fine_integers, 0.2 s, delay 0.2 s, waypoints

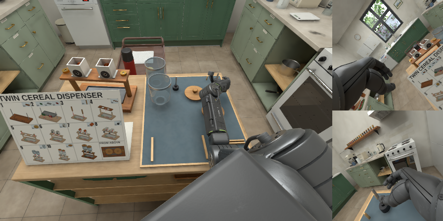R 495 -624 95, 76 -50 -41, -55 -84 0, 26, tips 13 20 105, 20 58 106, 5 58 105, -8 34 55, -18 32 50. L 571 331 455, 36 -11 -93, -79 50 -36, 16, tips 13 -25 105, 20 -53 105, 5 -54 106, -8 -34 55, -18 -33 50. Base. Head -33 52. Camera 116 -39 633, 52 -33 -79, -54 -84 0
49477,-62443,9461,23012,-6857,14959,2585,1291,1985,10475,2012,5836,10584,534,5823,10527,-827,3363,5545,-1825,3230,4995,57138,33057,45527,-14018,24818,-4022,1623,1291,-2466,10462,1974,-5319,10532,531,-5380,10558,-793,-3402,5534,-1770,-3304,5015,0,0,0,-5674,9078

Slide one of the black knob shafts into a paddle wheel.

52801,-64500,7752,22958,-6782,14969,2599,1301,1964,10477,1960,5836,10597,529,5836,10552,-837,3390,5521,-1809,3229,5002,57209,33012,45506,-14020,24824,-4012,1666,1294,-2448,10462,2022,-5287,10530,522,-5347,10555,-793,-3402,5540,-1728,-3214,4917,-4,1,9,-5674,9068
